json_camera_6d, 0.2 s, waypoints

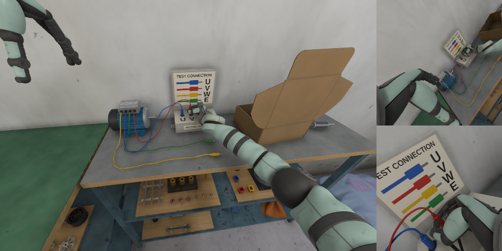R 6 -84 681, -81 -17 56, 57 -43 70, 2, tips 15 28 91, 16 48 92, 6 37 53. L -216 -95 222, 1 80 60, -3 60 -80, 81, tips 13 10 103, 18 -89 104, 3 -90 105. Base. Camera 434, -1 -80 -60
{"right": {"position": [0.006, -0.084, 0.681], "rotation": [-0.119, -0.889, -0.442, 0.572, -0.425, 0.701], "gripper": 0.002, "thumb": [0.015, 0.028, 0.091], "index": [0.016, 0.048, 0.092], "middle": [0.006, 0.037, 0.053]}, "left": {"position": [-0.216, -0.095, 0.222], "rotation": [1.000, 0.009, -0.027, -0.027, 0.596, -0.802], "gripper": 0.081, "thumb": [0.013, 0.010, 0.103], "index": [0.018, -0.089, 0.104], "middle": [0.003, -0.090, 0.105]}, "base": [0.000, 0.000, 0.000]}

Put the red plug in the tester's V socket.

{"right": {"position": [0.006, -0.080, 0.683], "rotation": [-0.123, -0.889, -0.442, 0.573, -0.427, 0.700], "gripper": 0.000, "thumb": [0.015, 0.032, 0.089], "index": [0.016, 0.043, 0.089], "middle": [0.006, 0.037, 0.054]}, "left": {"position": [-0.216, -0.095, 0.222], "rotation": [1.000, 0.009, -0.027, -0.027, 0.597, -0.802], "gripper": 0.081, "thumb": [0.013, 0.010, 0.103], "index": [0.018, -0.089, 0.104], "middle": [0.003, -0.090, 0.105]}, "base": [0.000, 0.000, 0.000]}
